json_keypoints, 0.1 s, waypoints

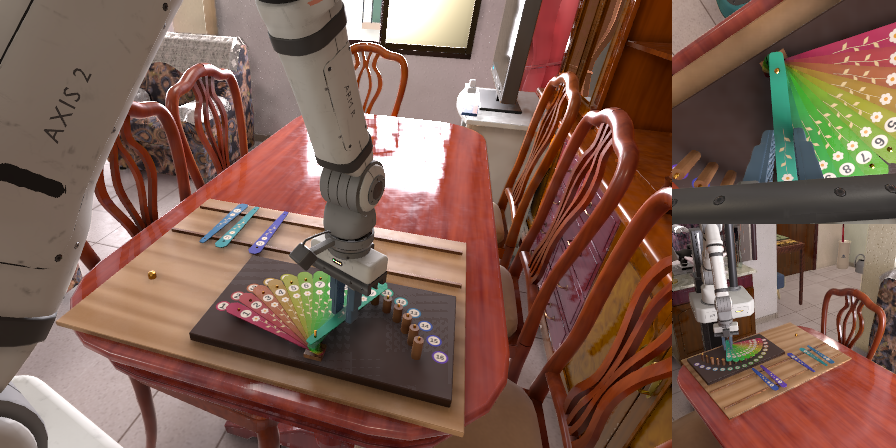R 506 -34 68, 0 0 -100, 17 98 0, 19. Base. Camera 76 -258 513, 75 43 -51, 51 -86 3
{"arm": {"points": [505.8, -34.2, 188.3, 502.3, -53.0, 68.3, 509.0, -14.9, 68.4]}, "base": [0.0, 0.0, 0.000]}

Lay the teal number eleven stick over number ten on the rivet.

{"arm": {"points": [505.8, -34.0, 185.6, 502.8, -50.5, 65.6, 508.3, -17.3, 65.6]}, "base": [-0.8, 0.0, 0.000]}
